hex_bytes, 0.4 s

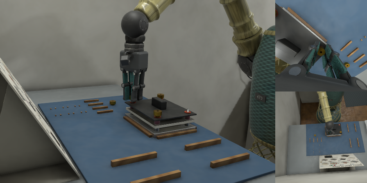R -7 251 947, 1 100 0, -78 1 63, 20. Base. Camera 342, 1 24 97, 100 -3 0

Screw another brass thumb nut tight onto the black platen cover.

8008008007FE806D73DC2800800800
